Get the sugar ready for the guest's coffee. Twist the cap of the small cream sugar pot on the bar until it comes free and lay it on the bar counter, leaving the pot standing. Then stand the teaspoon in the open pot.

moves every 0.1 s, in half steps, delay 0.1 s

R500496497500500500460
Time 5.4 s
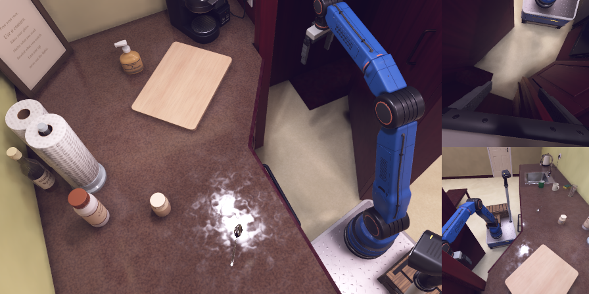C561 R589815539500600500419500441128

R495494491501500501460
R487490482503500500460
R472482469504502502500
R455478451508502503500
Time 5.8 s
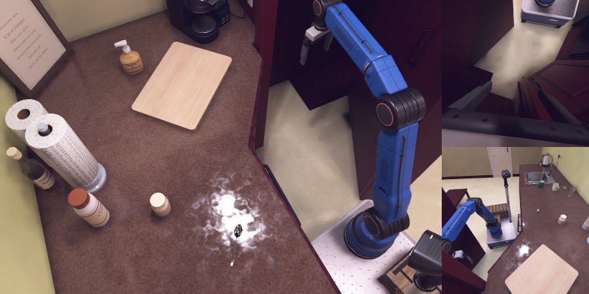C561 R587814537500600501419501441120

R443472435510502505469
R434466425511504506500
R428468422512504508500
R428466419512504508500
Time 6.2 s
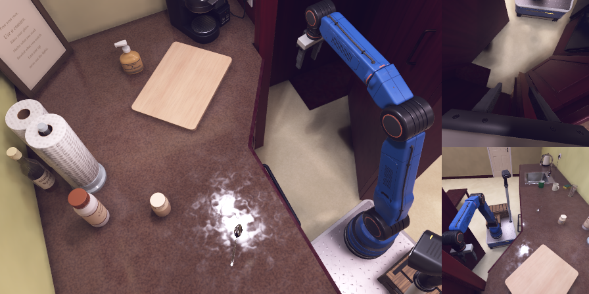C561 R575809523496600509417502444074

R430468421511504506500
R430468421511504506500
R430468421512504508500
R430468421512504508500
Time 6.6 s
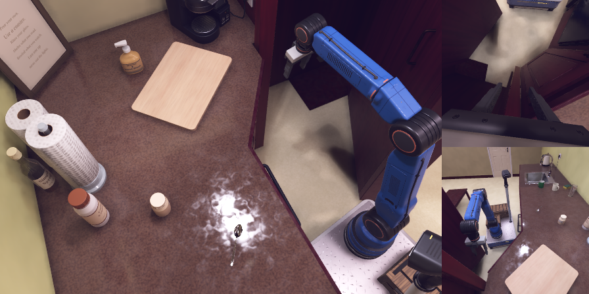C561 R559802505492598519416504446074

R428470419512502508500
R427472420511502506500
R428472419511504506500
R430474421511504506500
